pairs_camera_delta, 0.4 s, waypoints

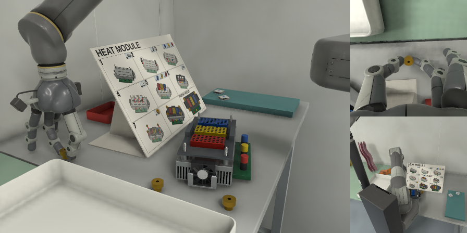R -267 77 714, 1 94 35, -82 -19 54, 20, tips 0 -23 175, 30 94 176, 0 21 177, -30 95 176. Base. Camera 361, 0 -94 -35

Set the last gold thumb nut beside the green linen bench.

position x=+0 y=+11 z=+4 rotation rx=+0.1 ry=+0.1 rz=+0.6 grip=-14 thumb thumb_x=+0 thumb_y=+10 thumb_z=-4 index index_x=+0 index_y=+0 index_z=+0 middle middle_x=+0 middle_y=-16 middle_z=-6 ring ring_x=+0 ring_y=+0 ring_z=+0 | base forward=+0 left=+0 turn_left=+0.0
